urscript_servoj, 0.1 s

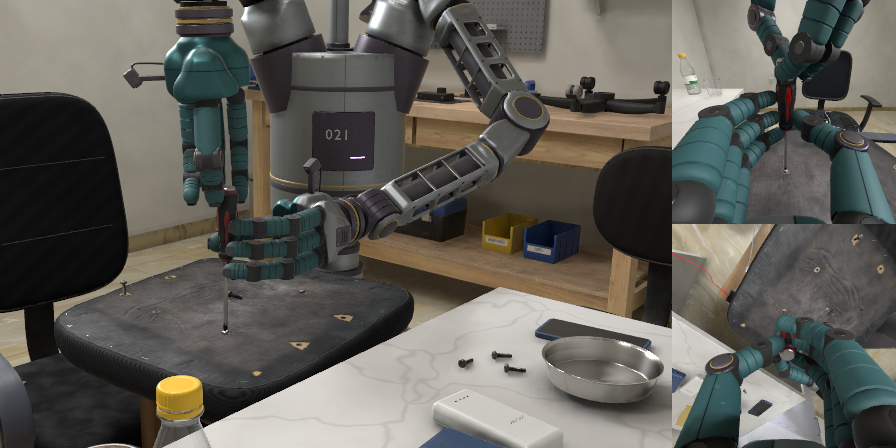R joints 23 62 36 66 -54 68 -157, 838 -261 203, -1 4 -100, -100 1 2, 12, tips 0 -13 226, 37 0 229, 0 27 235, -37 23 234. L joints 45 117 58 83 86 19 -124, 828 -234 110, 67 -74 2, -74 -67 1, 16, tips 0 27 230, 37 -23 234, 0 -18 235, -37 -11 235. Torso joints 174. Camera 2074 -178 461, -97 8 -25, 8 100 1
servoj([0.4076, 1.0875, 0.6261, 1.1557, -0.9507, 1.1949, -2.7429]) # right
rq_move(240) # right
set_thumb([0.000, -0.013, 0.226]) # right
set_index([0.037, 0.000, 0.229]) # right
set_middle([0.000, 0.027, 0.235]) # right
set_ring([-0.037, 0.023, 0.234]) # right
servoj([0.7794, 2.0499, 1.0115, 1.4410, 1.4930, 0.3397, -2.1564]) # left
rq_move(235) # left
set_thumb([0.000, 0.027, 0.230]) # left
set_index([0.037, -0.023, 0.234]) # left
set_middle([0.000, -0.018, 0.235]) # left
set_ring([-0.037, -0.011, 0.235]) # left
set_torso([0.174])

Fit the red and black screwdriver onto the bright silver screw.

servoj([0.4025, 1.1126, 0.6061, 1.1744, -1.0055, 1.1617, -2.8062]) # right
rq_move(255) # right
set_thumb([0.000, 0.005, 0.219]) # right
set_index([0.037, 0.000, 0.228]) # right
set_middle([0.000, 0.011, 0.230]) # right
set_ring([-0.037, 0.003, 0.229]) # right
servoj([0.7724, 2.0648, 0.9968, 1.4339, 1.5964, 0.3599, -2.2699]) # left
rq_move(253) # left
set_thumb([0.000, 0.002, 0.220]) # left
set_index([0.037, -0.009, 0.229]) # left
set_middle([0.000, -0.003, 0.229]) # left
set_ring([-0.037, 0.006, 0.228]) # left
set_torso([0.173])
